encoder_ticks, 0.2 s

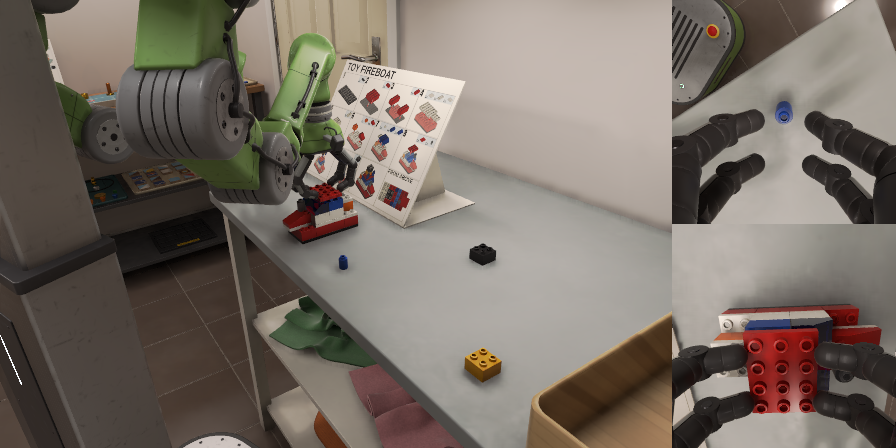R joints -23 -30 68 76 118 150 -16, 396 -64 78, 1 0 -100, -92 38 -1, 41, tips 18 -30 131, 18 27 130, -18 27 130, -18 -29 131. L joints -1 -33 69 72 127 139 -17, 419 192 53, 0 0 -100, 81 58 0, 28, tips 18 22 147, 18 -22 147, -18 -22 147, -18 22 147. Torso joints 710. Base. Camera -314 -684 469, 69 58 -44, 61 -79 -7
1785,1704,2819,2916,3390,3754,1865,41,18,-30,131,18,27,130,-18,27,130,-18,-29,131,2039,1670,2838,2873,3489,3634,1856,28,18,22,147,18,-22,147,-18,-22,147,-18,22,147,710,0,0,2048

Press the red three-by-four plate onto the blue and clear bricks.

1785,1705,2814,2919,3393,3750,1867,26,18,-26,129,18,20,128,-18,19,127,-18,-20,128,2039,1671,2838,2872,3489,3634,1856,27,18,22,147,18,-22,147,-18,-22,147,-18,22,147,710,0,0,2048
